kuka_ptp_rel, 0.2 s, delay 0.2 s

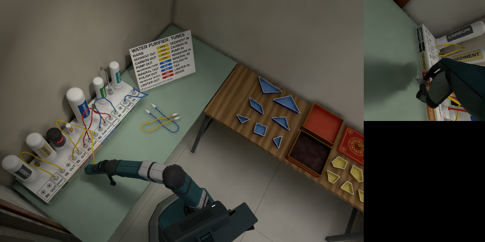R joints -37 23 109 5 -33, 533 350 57, 34 -16 -93, 46 89 2, 2, tips 18 34 106, 19 57 108, 6 44 63. Torso joints 480. Base. Camera -12 351 1580, 32 -33 -89, -56 -82 11

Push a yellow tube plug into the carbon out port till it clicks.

PTP_REL {A1 -2.46, A2 -3.80, A3 3.94, A4 -3.21, A5 -3.73}
GRIP(0.0)
